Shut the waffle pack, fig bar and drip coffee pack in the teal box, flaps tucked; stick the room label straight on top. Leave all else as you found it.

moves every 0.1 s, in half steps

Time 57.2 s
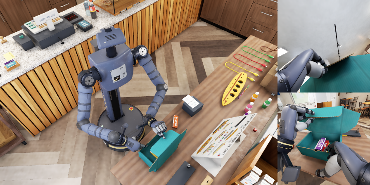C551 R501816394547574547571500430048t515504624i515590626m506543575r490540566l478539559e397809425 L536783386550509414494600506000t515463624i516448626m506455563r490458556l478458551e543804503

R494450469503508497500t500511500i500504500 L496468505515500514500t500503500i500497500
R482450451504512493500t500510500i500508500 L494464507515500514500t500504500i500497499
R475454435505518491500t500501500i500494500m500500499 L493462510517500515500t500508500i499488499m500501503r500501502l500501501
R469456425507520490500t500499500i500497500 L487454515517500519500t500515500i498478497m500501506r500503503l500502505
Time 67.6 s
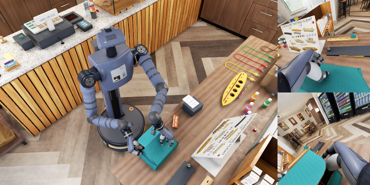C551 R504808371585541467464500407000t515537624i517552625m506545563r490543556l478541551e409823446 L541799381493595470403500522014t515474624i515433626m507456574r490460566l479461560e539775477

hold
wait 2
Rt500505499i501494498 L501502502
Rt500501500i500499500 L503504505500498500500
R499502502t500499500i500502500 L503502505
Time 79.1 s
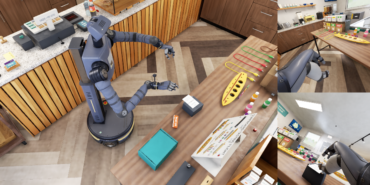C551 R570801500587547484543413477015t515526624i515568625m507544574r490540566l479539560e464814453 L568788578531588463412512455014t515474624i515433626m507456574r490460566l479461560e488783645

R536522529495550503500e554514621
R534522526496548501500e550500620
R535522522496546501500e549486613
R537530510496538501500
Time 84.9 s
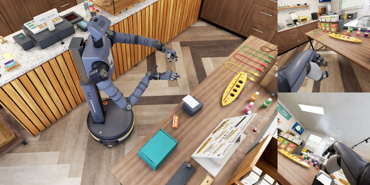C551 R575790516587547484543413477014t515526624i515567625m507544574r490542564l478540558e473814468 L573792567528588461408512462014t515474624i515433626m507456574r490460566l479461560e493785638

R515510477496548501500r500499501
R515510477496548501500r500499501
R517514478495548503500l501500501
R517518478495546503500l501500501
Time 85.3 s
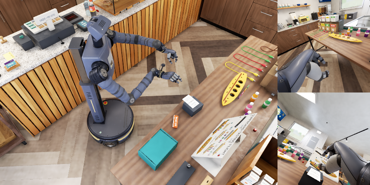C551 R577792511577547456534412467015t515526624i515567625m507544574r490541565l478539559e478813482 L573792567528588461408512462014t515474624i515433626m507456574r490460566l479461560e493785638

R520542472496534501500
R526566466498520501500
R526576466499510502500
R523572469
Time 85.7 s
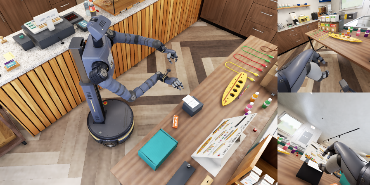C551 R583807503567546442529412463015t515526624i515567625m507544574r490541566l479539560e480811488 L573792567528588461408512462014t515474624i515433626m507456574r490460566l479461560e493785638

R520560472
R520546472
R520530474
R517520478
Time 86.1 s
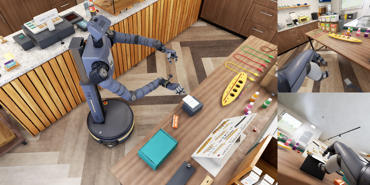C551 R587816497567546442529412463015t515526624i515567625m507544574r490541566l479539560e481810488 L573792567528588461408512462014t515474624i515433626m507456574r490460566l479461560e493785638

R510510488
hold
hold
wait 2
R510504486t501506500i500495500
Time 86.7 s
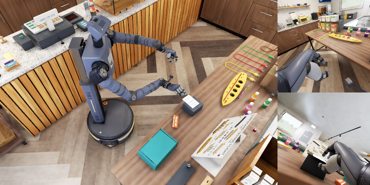C551 R588817496567546442529412463015t515526624i515567625m507544574r490541566l479539560e481810487 L573792567528588461408512462014t515474624i515433626m507456574r490460566l479461560e493785638

R520508472
R523508471t500505500i500495500
R517506478t500505500i501495500
R508502488t500504500i501495500
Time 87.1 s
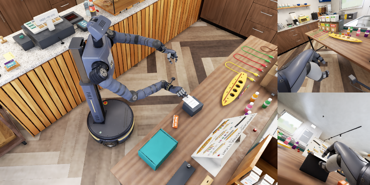C551 R592818491567546442529412463006t515532624i515562626m507544574r490541566l479539560e484808486 L573792567528588461408512462014t515474624i515433626m507456574r490460566l479461560e493785638

R503500497t500505500i501495500
R500498500t500505500i500494500
Rt499505500i500495500
Rt500505500i501494500
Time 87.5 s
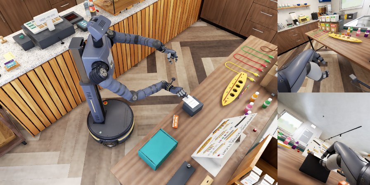C551 R592818490567546442529412463000t515538625i516556626m507544574r490541566l479539560e484808486 L573792567528588461408512462014t515474624i515433626m507456574r490460566l479461560e493785638

Rt500505500i500499500
Rt501505498i501493498m500500499
Rt501509496i502488495m500500497r500500498l500500498
Rt501511495i503484494r500500497
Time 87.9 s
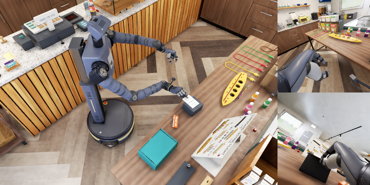C551 R592818490567546442529412463000t515541624i516554626m507544573r490541565l479539559e484808486 L573792567528588461408512462014t515474624i515433626m507456574r490460566l479461560e493785638

Rm500500497l501500497
Ri502486494m500500497r500500497
Rm500500497r500500497l501501498
R500502500m500500497l500500498 L502500501
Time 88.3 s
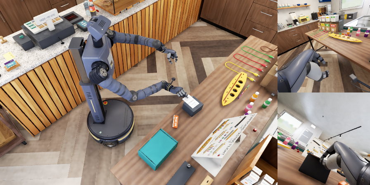C551 R592818490567546442529412463000t516541624i517554626m507544569r490540562l479540556e484808486 L573792567528588461408512462014t515474624i515433626m507456574r490460566l479461560e493785638

R500490500i502486495m500500497r500500497l500500498
R502476499
R502464499m500500497r500501497l500501498e506494485
R501452498
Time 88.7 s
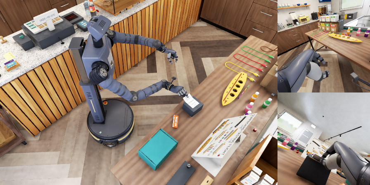C551 R593814489567546442529412463000t515542623i516552625m507544566r490541559l479540554e484807484 L573792567528588461408512462014t515474624i515433626m507456574r490460566l479461560e493785638

R501438498m500500497l500501498
R503428497m500501498r499501498l500501498
R502424499501498498500
R497430503501492498500
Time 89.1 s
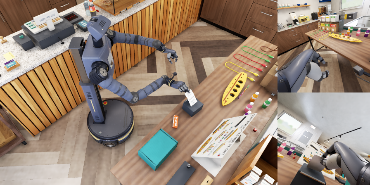C551 R593799489568546443529412463000t515542623i517552625m507545563r490542556l478542551e486806481 L573792568528588461408512462014t515474624i515433626m507456574r490460566l479461560e493785638

R481446524502476499500
R465466542504460499500
R458480553505452497500
R458484555503452497500e462518442
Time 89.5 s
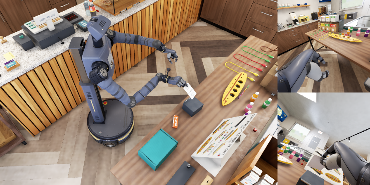C551 R589791496578547459536412468000t515542623i517552625m507545563r490542556l478542551e480810472 L573792568528588461408512462014t515474624i515433626m507456574r490460566l479461560e493785638

R460488555503452497500e469508441
R462490554505452497500 L500500500
R463492552507454498500
R463492550504456499500
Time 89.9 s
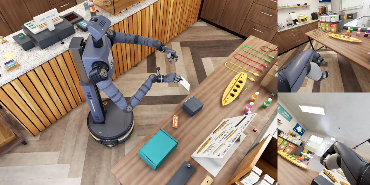C551 R580788509588546491544412480000t515542623i517552625m507545563r490542556l478542551e473811461 L573792567528588461408512462014t515474624i515433626m507456574r490460566l479461560e493785638

R469494545502460499500
R475496539502464499500
R479496531504470499500e495488467
R480496528504474499500
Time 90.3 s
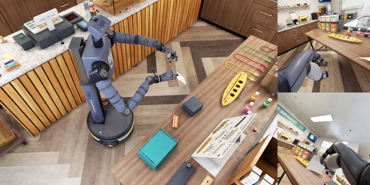C551 R574787520587545518547412491000t515542623i517552625m507545563r490542556l478542551e471810453 L573792567528588461408512462014t515474624i515433626m507456574r490460566l479461560e493785638

R485498523502480499500
R489498516502486499500
R493498509500492500500
hold
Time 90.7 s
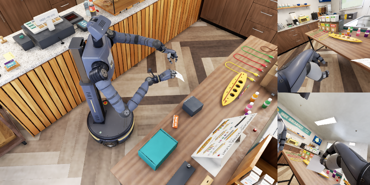C551 R570786525584544531548412496000t515542623i517552625m507545563r490542556l478542551e470809450 L573792567528588461408512462014t515474624i515433626m507456574r490460566l479461560e493785638

hold
hold
B501500497
B503500490
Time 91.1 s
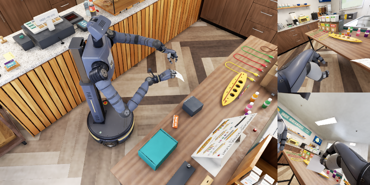C551 R570786525584544531548412496000t515542623i517552625m507545563r490542556l478542551e470808450 L573792567528588461408512462014t515474624i515433626m507456574r490460566l479461560e493785638

B505500480
R501502496 B508500470
L501500496 B511500460
R501500496 L501500496 B514499451
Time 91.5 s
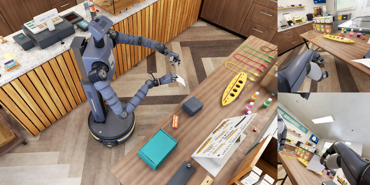C551 R571786514586544525547412493000t515542623i517552625m507545563r490542556l478542551e465808445 L577792556525588459406512468014t515474624i515433626m507456574r490460566l479461560e504785630

L501500496 B516499443
R501500496 B518499438
B519499432
L501500498 B521499426
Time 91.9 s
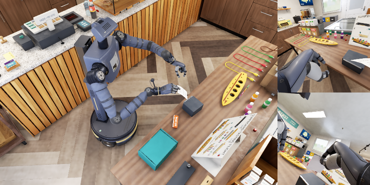C551 R571786480589544507545412483000t515542623i517552625m507545563r490542556l478542551e453808436 L585792521516588454401512488014t515474624i515433626m507456574r490460566l479461560e527785610

L499500498 B522498423
L499500498500502500500 B522498421
R499500498 B522498421
B522498423
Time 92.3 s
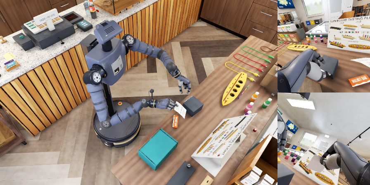C551 R563786447589545488540412474000t515542623i517552625m507545563r490542556l478542551e436808427 L585792483506588452401512510014t515474624i515433626m507456574r490460566l479461560e549785579

B522498425
B521498428
B519499433
B517499439
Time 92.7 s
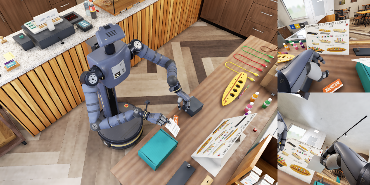C551 R544786410583545466533412465000t515542623i517552625m507545563r490542556l478542551e419808423 L575792440493588452407512535014t515474624i515433626m507456574r490460566l479461560e563785546

R499498504t502509497r500501500 B515499445
B513499452
B511499462
R501500502 L501500502 B508499472
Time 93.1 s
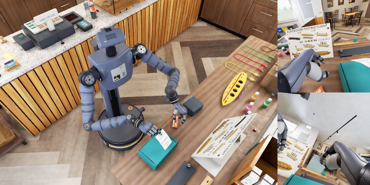C551 R529786392577544454527412460000t516542623i517552625m507545563r490543556l478542551e407808423 L564792416486588454413512548014t515474624i515433626m507456574r490460566l479461560e568785523

B505499482
L503498505 B502499491
R503498505 L503498505498498499500
R501498502
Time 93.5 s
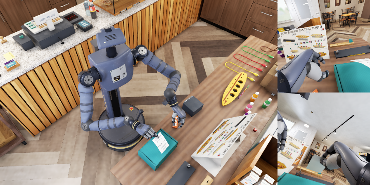C551 R525786388575544451526412459000t516542623i517552625m507545563r490543556l478542551e405808424 L561792412485588454415512551014t515474624i515433626m507456574r490460566l479461560e569785518

L499500502500500500500
hold
hold
hold
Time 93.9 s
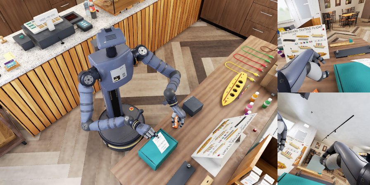C551 R526786388575544451525412459000t516542623i517552625m507545563r490543556l478542551e405808424 L561792412485587454415512551014t515474624i515433626m507456574r490460566l479461560e569785519

hold
R500514500 B500500500
R500530500 L499502498
R499536502 L489508480500502500500
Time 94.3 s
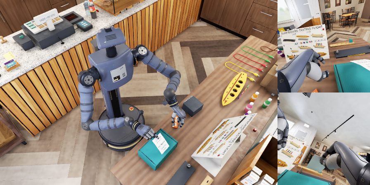C551 R526790388575544451525412459000t516542623i517552625m507545563r490543556l478542551e405810425 L561793411485587454415512551014t515474624i515433626m507456574r490460566l479461560e569785518

R501534502499500502500 L478516459500506500500
R500534500 L470522438500508500500
R500534500 L465526426500508500500
R498530501e496510515 L460530420500510500500
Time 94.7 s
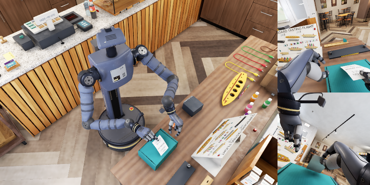C551 R526797389575545451526412460000t516542623i517552625m507545563r490543556l478542551e405813430 L555797399482588455417512555014t515474624i515433626m507456574r490460566l479461560e563787508

R495528505e494510515 L459532418499510502500
R489534511e488514520 L459532422499510502500
R485538517e485516525 L461532431500506500500
R486538515498500499500e484514527 L463532446500504500500
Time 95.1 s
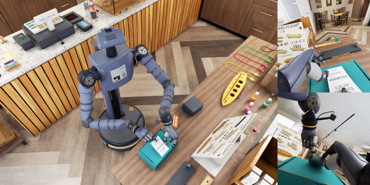C551 R524804391575545451526412460000t516542623i517552625m507545563r490543556l478542551e402816434 L546804383479588457421511561014t515474624i515433626m507456574r490460566l479461560e554786495

R489538511e489514526 L468530460
R491534510e490512520 L480528476
R493528509 L489526487
L497524495
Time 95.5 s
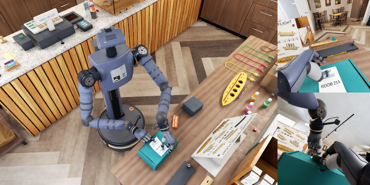C551 R521812393575544451526412460000t516542624i517552625m507545563r490543556l478542551e400819439 L541811376478588457422511562014t515474624i515433626m507456574r490460566l479461560e549787490

R499504502 L498520499
L498512501
L500510500
L500500500t499502501
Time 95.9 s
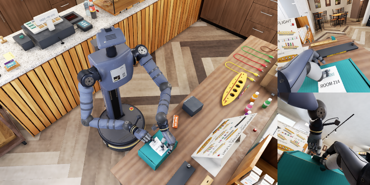C551 R521812393575544451526412460000t515542624i517552625m507545563r490543556l478542551e400819439 L541812376478587457422511562013t516472624i515433626m507456574r490460566l479461560e548788491

L495492505
L480492519t499503501
L469496531t499500500e508510517
L477508525
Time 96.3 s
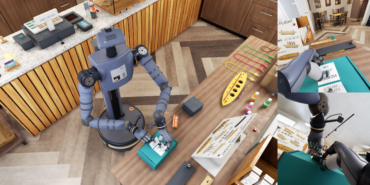C551 R521812393575545451526412460000t516542624i517552625m507545563r490543556l478542551e400819439 L537811380478587457422511561015t515474625i515433626m507456574r490460566l479461560e549790493

L490516512t500499500
L497514503
Lt500501500
L501510498
hold
Rt502507498i502490496 Lt499503501
